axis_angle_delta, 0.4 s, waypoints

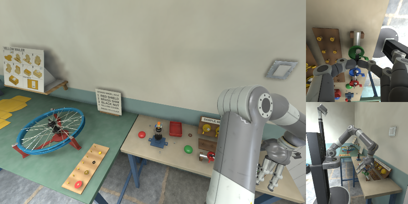R 438 -284 82, -6 22 -97, -100 5 7, 3, tips 0 -14 158, 30 105 172, 0 12 161, -30 100 174. Base. Camera 24 175 735, 76 17 -62, 22 -98 0

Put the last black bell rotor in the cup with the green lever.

position: 0.0 0.0 -0.4; rotation: -0.19 0.88 0.44 0.4; gripper: 0.1; thumb: 0.0 0.4 -0.3; index: 0.0 0.1 -0.1; middle: 0.0 -0.6 -0.3; ring: 0.0 0.0 0.0
base: 0.0 0.0 0.1
